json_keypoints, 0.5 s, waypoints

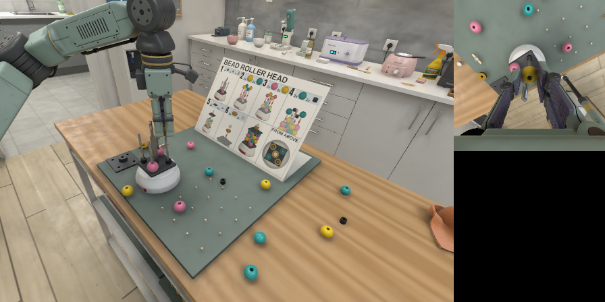R 629 -106 191, 0 0 -100, -67 -74 0, 26. Base. Camera 300 -506 470, 69 44 -57, 57 -82 6
{"arm": {"points": [629.3, -106.2, 311.5, 644.2, -88.5, 191.5, 613.4, -122.7, 191.4]}, "base": [0.0, 0.0, 0.000]}

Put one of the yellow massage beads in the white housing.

{"arm": {"points": [629.4, -105.6, 252.2, 641.8, -90.9, 132.2, 616.2, -119.5, 132.2]}}
